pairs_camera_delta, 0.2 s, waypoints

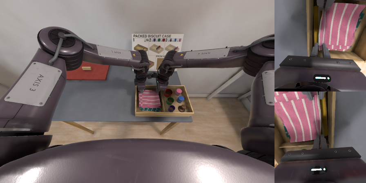R 150 -5 687, -8 55 83, 0 -83 56, 3. L 34 -10 678, 8 55 83, 0 83 -56, 14. Base. Head 0 56. Camera 622, 0 -55 -83

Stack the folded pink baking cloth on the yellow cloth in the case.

R: position x=+0 y=-3 z=+0 rotation rx=+0.1 ry=+0.1 rz=+0.0 grip=+19 | L: position x=+0 y=-2 z=+0 grip=+8 | base forward=+0 left=+0 turn_left=+0.0
